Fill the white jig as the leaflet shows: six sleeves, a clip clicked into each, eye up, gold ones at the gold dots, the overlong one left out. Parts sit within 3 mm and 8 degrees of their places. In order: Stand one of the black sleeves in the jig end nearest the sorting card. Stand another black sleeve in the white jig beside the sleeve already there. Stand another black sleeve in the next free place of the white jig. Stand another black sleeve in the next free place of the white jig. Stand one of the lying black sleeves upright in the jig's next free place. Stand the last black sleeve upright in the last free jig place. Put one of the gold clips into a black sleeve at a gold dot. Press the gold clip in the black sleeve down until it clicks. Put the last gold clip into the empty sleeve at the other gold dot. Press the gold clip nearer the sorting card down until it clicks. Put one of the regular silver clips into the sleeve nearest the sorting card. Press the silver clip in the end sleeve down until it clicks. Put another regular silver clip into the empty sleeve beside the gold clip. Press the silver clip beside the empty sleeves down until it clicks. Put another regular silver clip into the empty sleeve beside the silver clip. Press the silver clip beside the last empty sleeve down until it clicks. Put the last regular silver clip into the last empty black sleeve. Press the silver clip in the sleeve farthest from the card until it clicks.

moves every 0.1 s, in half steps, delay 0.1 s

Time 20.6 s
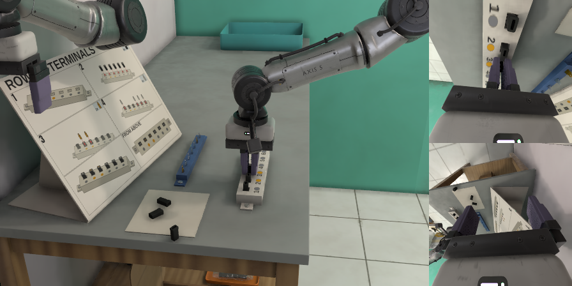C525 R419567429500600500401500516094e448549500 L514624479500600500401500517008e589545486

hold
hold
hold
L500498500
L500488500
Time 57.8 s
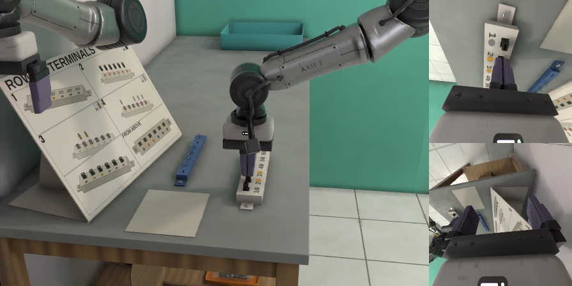C525 R419567429500600500401500516094e447549500 L513621470500600500401500517001e586538472

hold
hold
L500500500500500500511
hold
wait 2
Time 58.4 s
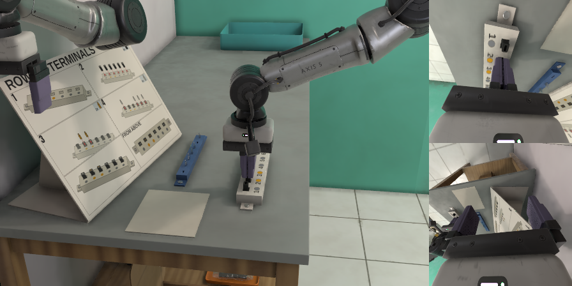C525 R419567429500600500401500516094e448549500 L513621470500600500401500517001e586538472

hold
hold
L497500500
L496494502
L493492502
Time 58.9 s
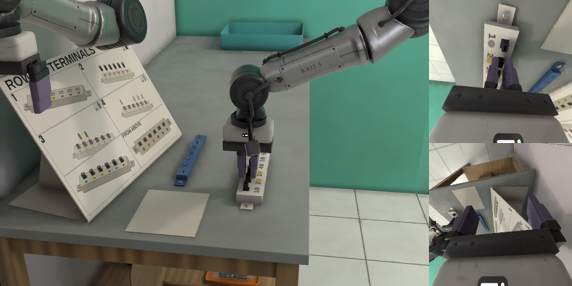C525 R419567429500600500401500516094e448549500 L513621470500600500401500517012e586538472

L489496501
L486504501
L490514502
L496518502
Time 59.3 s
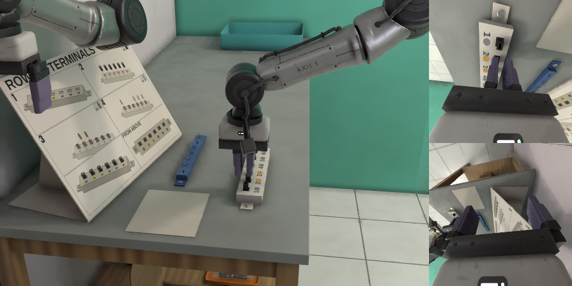C525 R419567429500600500401500516094e448549500 L511620471500600500401500517012e584539472

L502516501
hold
hold
L503498503e504494493
